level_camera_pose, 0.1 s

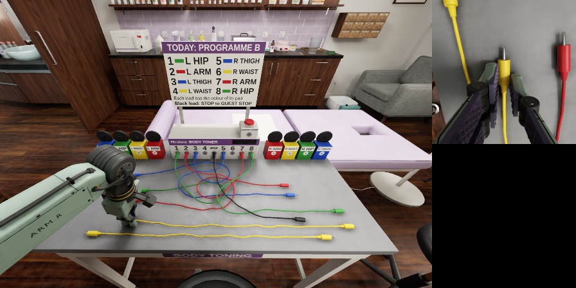R -264 491 244, -17 98 2, 13 0 99, 12. Base. Head 0 39. Camera 512, 0 63 78, 100 0 0
R434623311483598502513500599012 B500500500 E500500

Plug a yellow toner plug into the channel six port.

R434621311483598503513500599000
